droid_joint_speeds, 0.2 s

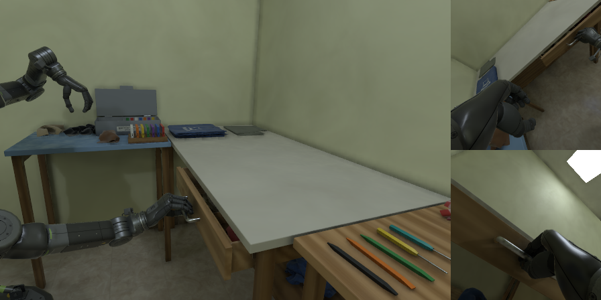R joints 50 21 -62 57 89 49 -41, 733 -177 720, 94 0 -34, 34 0 94, 0, tips 14 43 123, 22 49 125, 4 48 124, -13 47 122, -27 55 109. L joints 117 77 -68 136 90 -92 53, 380 271 1004, 0 0 -100, -100 9 0, 31, tips 15 -24 124, 21 -70 125, 4 -70 126, -12 -70 122, -28 -72 109. Torso joints 170. Base. Camera 549 -936 1139, 36 89 -26, 93 -37 4

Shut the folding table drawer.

[0.05, -0.04, -0.01, -0.11, -0.03, -0.01, 0.07, 1.00, 0.000, 0.000, 0.000, 0.000, 0.000, 0.000, 0.000, 0.000, 0.000, 0.000, 0.000, 0.000, 0.000, 0.000, 0.000, 0.00, 0.00, 0.00, 0.00, 0.00, 0.00, 0.00, 0.67, 0.000, 0.000, 0.000, 0.000, 0.000, 0.000, 0.000, 0.000, 0.000, 0.000, 0.000, 0.000, 0.000, 0.000, 0.000, 0.000, 0.000, 0.000, 0.00]
